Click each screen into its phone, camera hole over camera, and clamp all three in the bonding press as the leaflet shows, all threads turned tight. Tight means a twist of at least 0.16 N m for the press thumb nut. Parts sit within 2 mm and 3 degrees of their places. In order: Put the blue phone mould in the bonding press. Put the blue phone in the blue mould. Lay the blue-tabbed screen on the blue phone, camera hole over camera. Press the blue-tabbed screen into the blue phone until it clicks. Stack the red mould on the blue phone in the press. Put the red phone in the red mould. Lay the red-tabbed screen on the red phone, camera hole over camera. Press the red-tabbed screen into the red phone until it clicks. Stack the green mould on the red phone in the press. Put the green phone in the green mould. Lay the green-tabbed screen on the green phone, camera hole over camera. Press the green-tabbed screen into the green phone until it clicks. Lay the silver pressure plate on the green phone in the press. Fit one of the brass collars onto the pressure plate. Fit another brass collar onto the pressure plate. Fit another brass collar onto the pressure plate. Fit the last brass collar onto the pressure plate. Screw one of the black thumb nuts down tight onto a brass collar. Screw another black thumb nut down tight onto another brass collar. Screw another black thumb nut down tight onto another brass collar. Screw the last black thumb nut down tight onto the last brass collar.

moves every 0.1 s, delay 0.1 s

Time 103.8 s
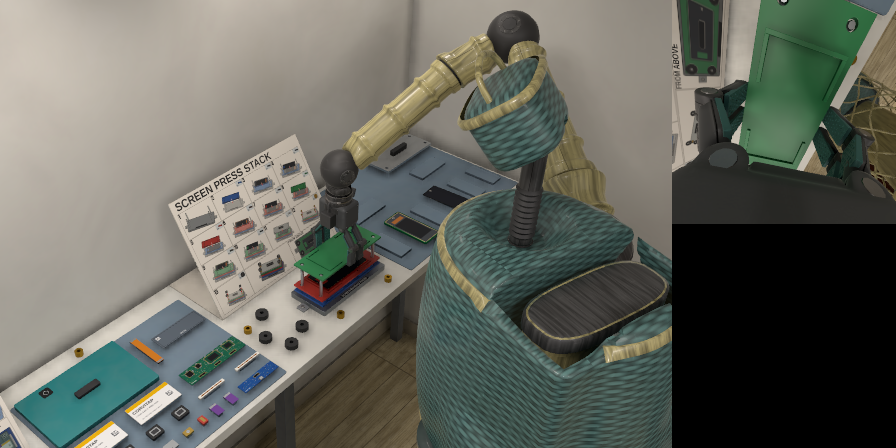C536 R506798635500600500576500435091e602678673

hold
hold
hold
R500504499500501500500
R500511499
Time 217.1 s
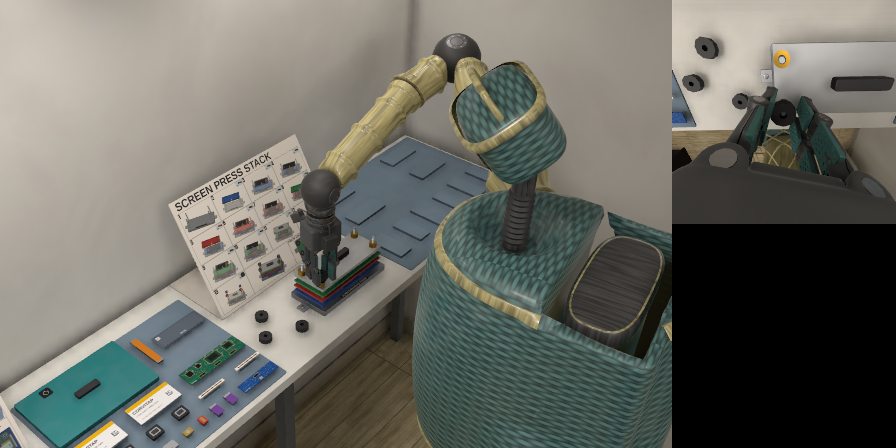C536 R496796613500600500594500535028e576700694

R500501500500543500500
R499501499500533500510
R499501499501510499508
R499501499501486499500e497504501
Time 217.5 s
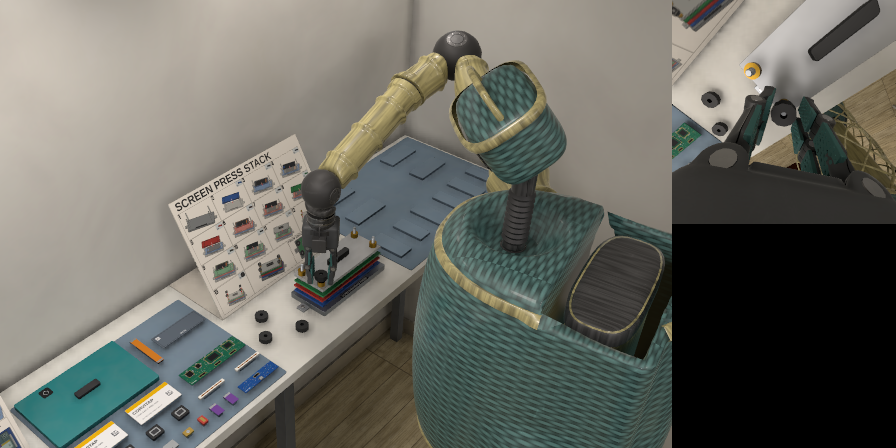C536 R496797613500600500599500489038e576698694

R500500499500467500500
R501500499499455500500
R500500500500450500500
R499500499500450500500e501506503
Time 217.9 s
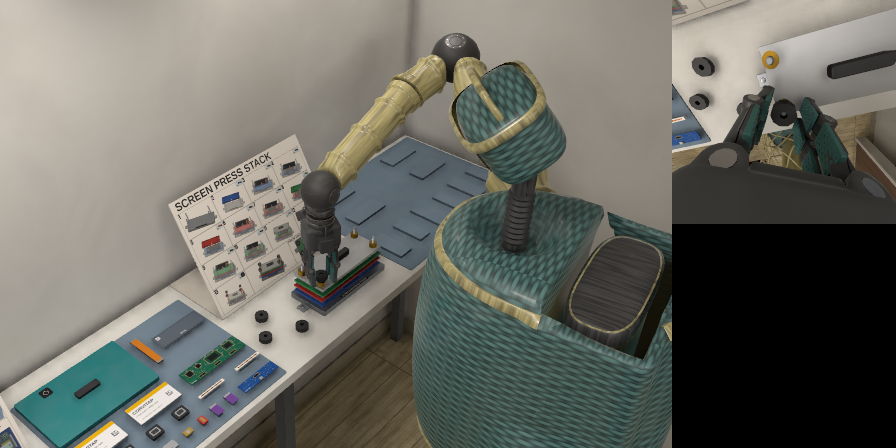C536 R496797612500600500587500550037e575700694

R500500499500450500500
R500500500500449500500
R500500500500449500500e501506502
R500500499499450500500
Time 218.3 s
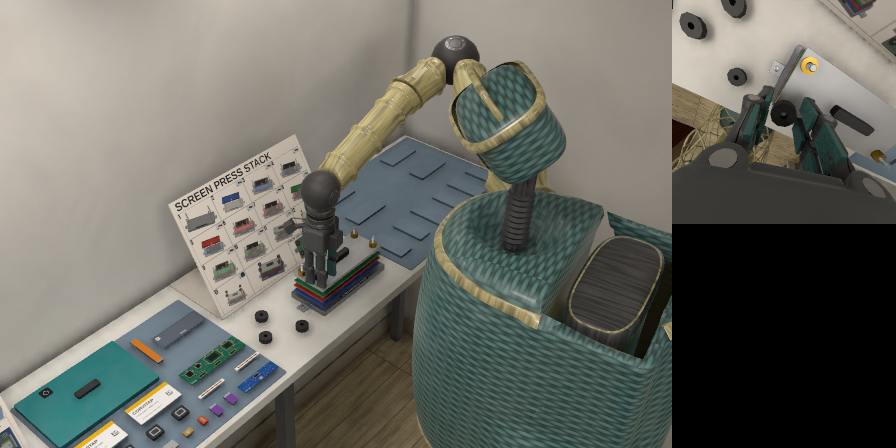C536 R495797612500600500528500596037e575703695

R500500500499450499500
R500500500500450500500e501504502
R500500499500449500500
R500500499500449500500e500506502
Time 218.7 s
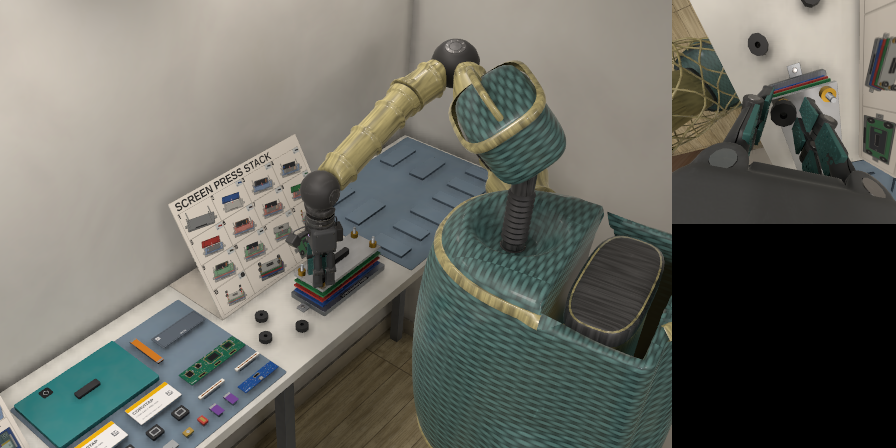C536 R496797612500600500454500589037e576705695

R500500500500450500500
R500500500500450500500
R500500500500450500500e501505501
R500500499500450499500
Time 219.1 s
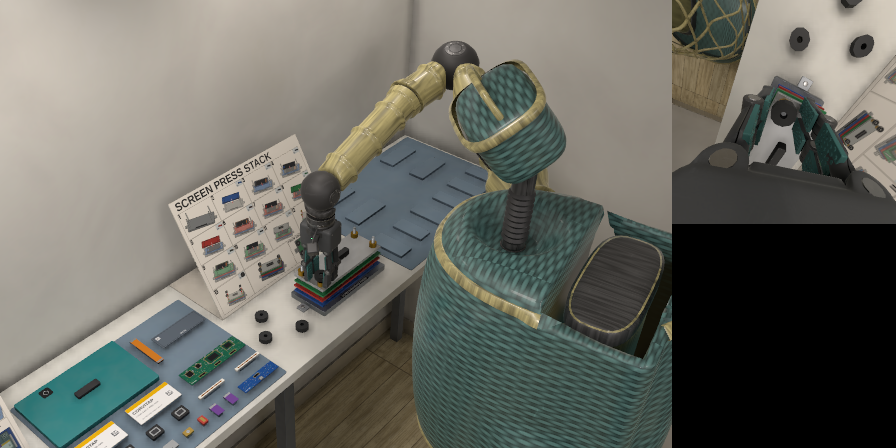C536 R495797612500600500406499533037e576706696

R500500500500450499500
R499499500499449500500e502506502
R500500499499449500500
R500500499500450500500
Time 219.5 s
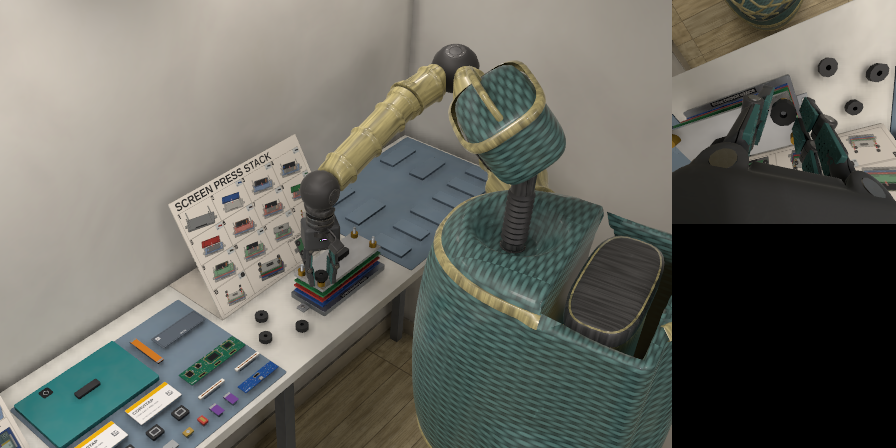C536 R495797612500600500406500467037e576708696

R500500499500450500500e500504501
R500500499500450500500
R500500500500450500500
R500500500500450500500e500504501
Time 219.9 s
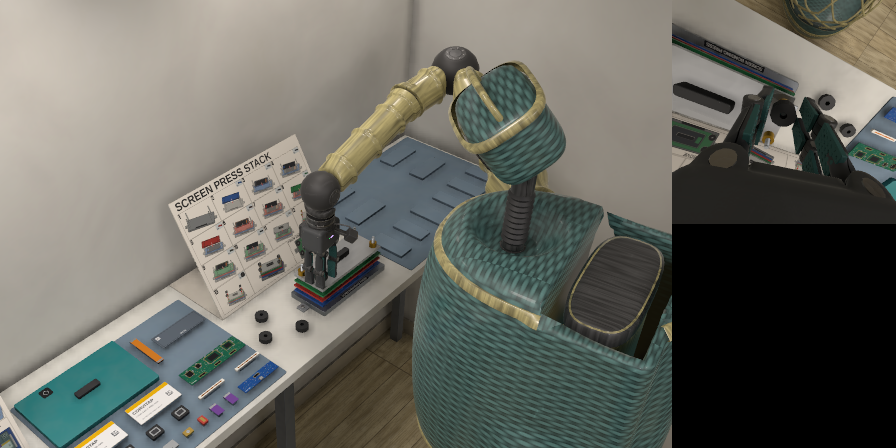C536 R496797612500600500462500407037e576710697

R500500500500450500500
R500500500500455500500
R500499500500463500480e500504500
R500500499500477499500
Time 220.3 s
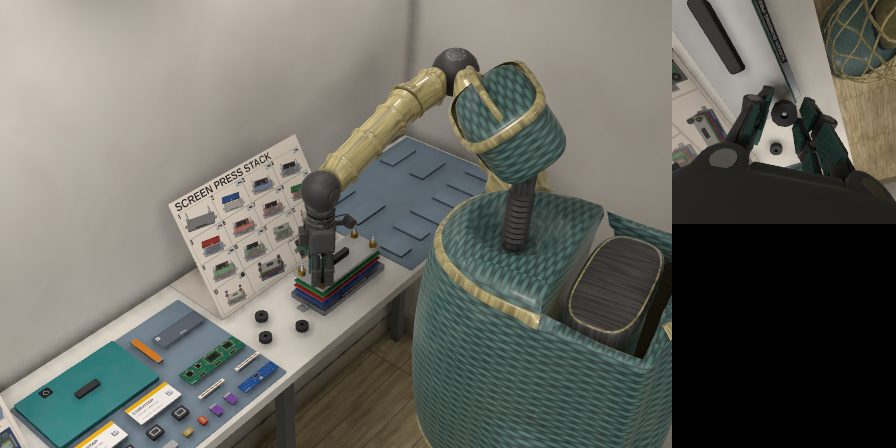C536 R496797612500600500522500402037e576711697

R500500499500491500500
R499500500500498500500
hold
hold
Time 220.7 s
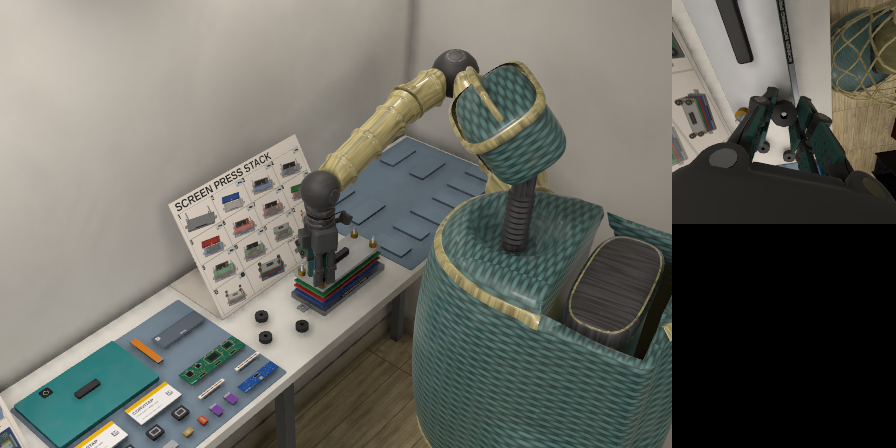C536 R496797612500600500536500407027e576712697

R499500499500513500500
R499500499500526500500
R499500500500538500500
R499500500501547500500e499499500
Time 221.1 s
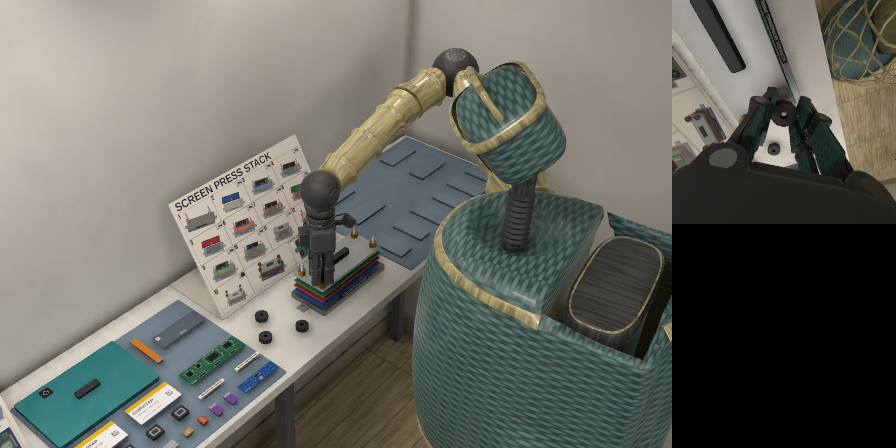C536 R496797612500600500511500401027e576711697

R499500500501551500500
R499500500501551500500
R499500500501551500500
R499500500501552500500e500498500
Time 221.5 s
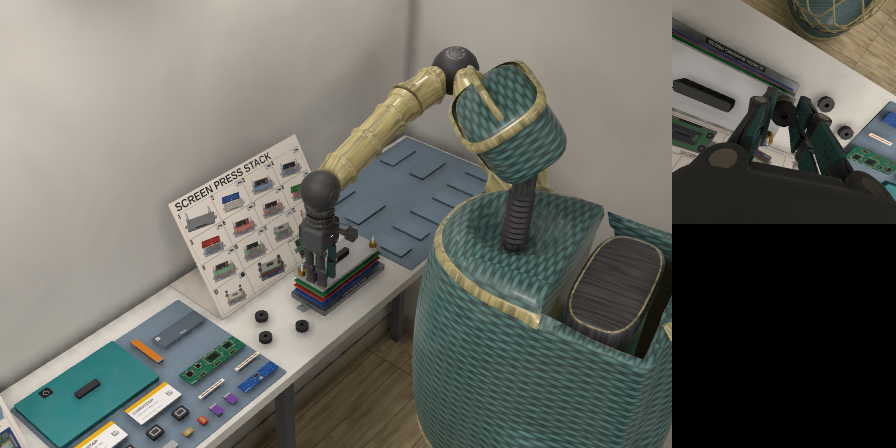C536 R496797612500600499434500425027e576709697

R499500500501552500500
R499500500501551500500
R499500500501551500500e498495498
R499499500501552500500
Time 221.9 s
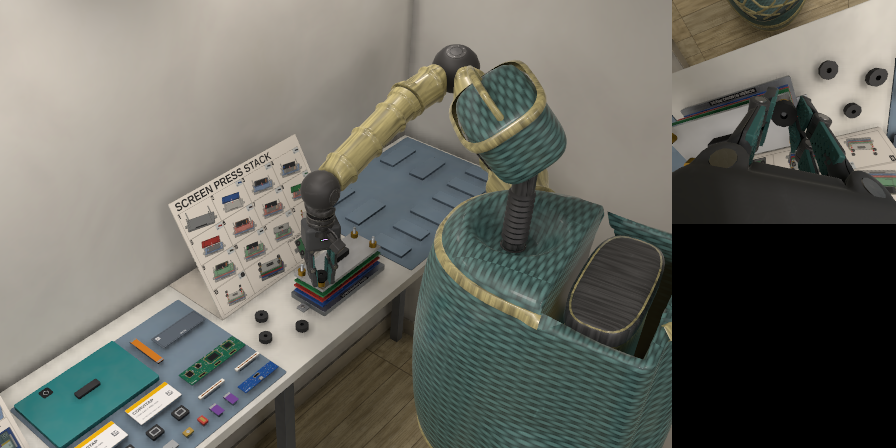C536 R496797612500600499400500492026e576708697

R499499500501552500500e498496498
R500499500501551499500
R500499500501551499500
R500499500501551499500e497495498
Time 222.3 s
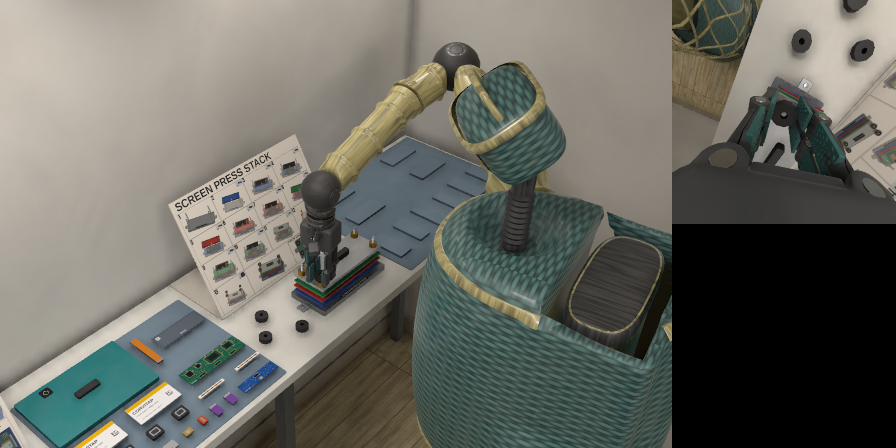C536 R496797612500600499417500555026e576707696

R500499500501551499500
R500499500501551500500
R500499500501551500500e499496499
R500499500500551500500
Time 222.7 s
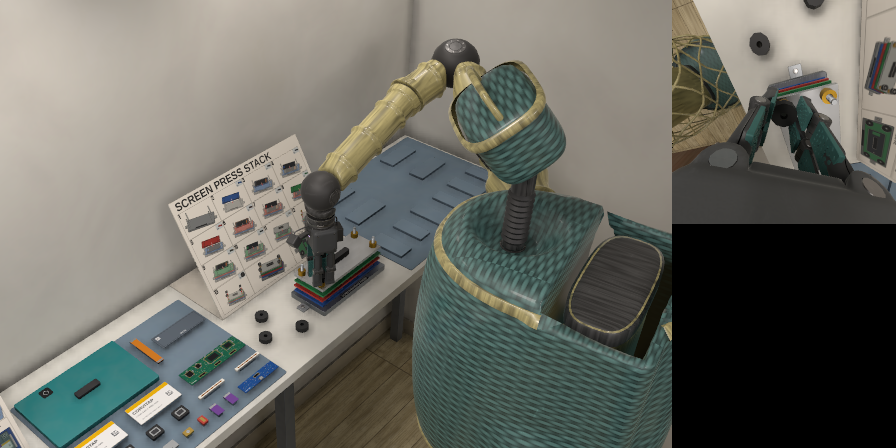C536 R496797612500600500488500599026e576704695

R500499500501551500500
R500499500501550499500e498494498
R500499500500550500500
R500499500501550500500
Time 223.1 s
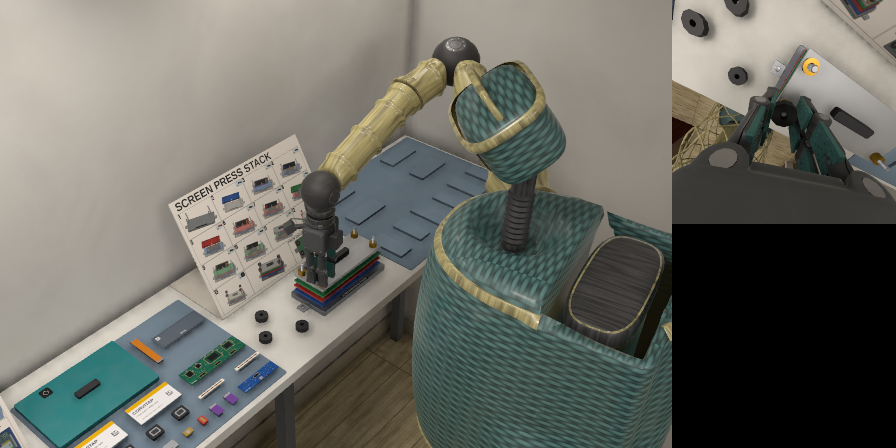C536 R496797612500600500552500585026e576703695

R500499499501550499500e497494498
R500499499501551500500
R500499499501550500500
R500499499500543499500e498495498
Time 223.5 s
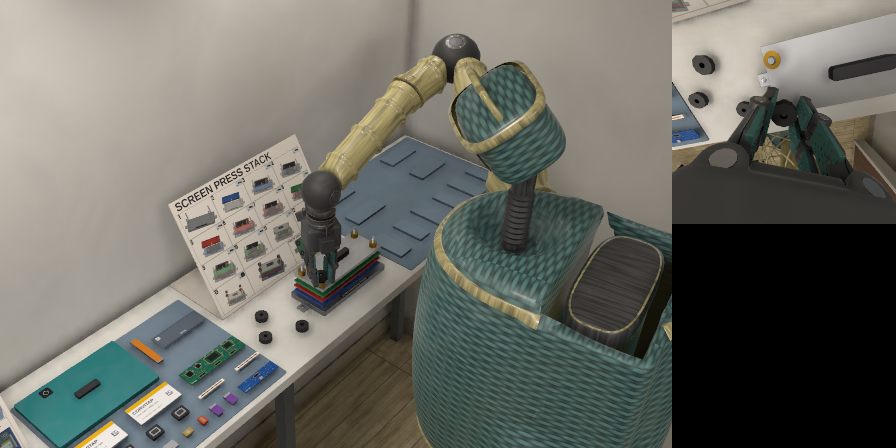C536 R496797612499600500597501526026e575700694

R500499499500533499510
R500499499500511499500
R499499499500486500500
R500500500500466500500e501506502
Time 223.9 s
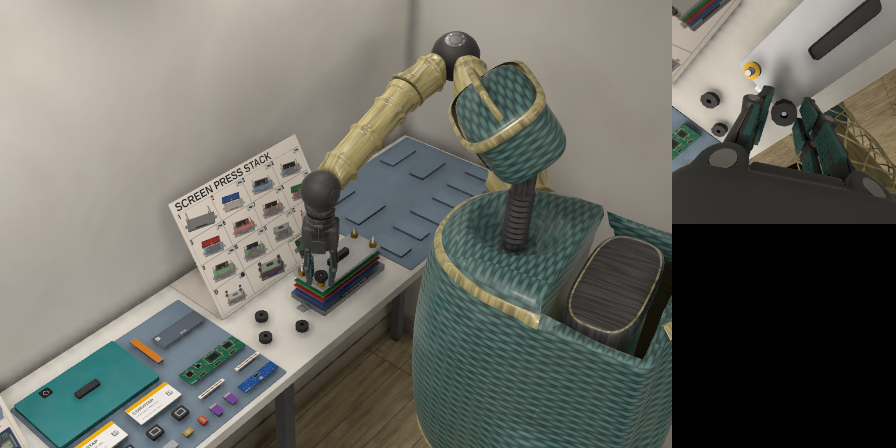C536 R495797612500600500600500499037e575699694

R500501500500455500500
R500500500500450500500
R500500499500449500500e500506502
R500500499500450500500
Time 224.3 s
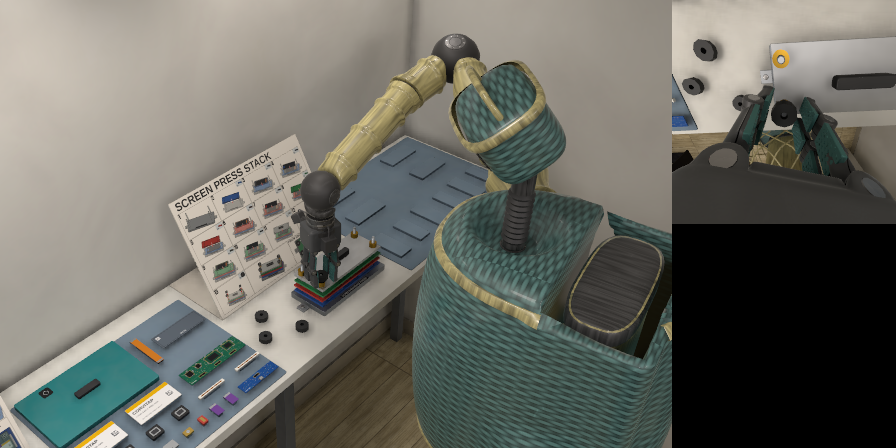C536 R495797612500600500576500565037e575701694

R500500500500450500500
R500500500500450500500e501506502
R500500499500449500500
R500500500500449499500
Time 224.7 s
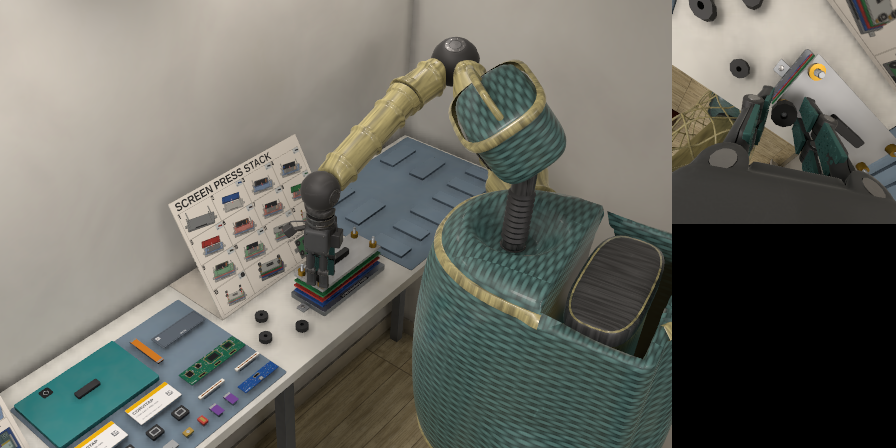C536 R495797612500600500520500598037e575703695

R500500500500450499500e501504502
R500500499500450500500
R500500500499450500500
R500499500499450500500e502506502
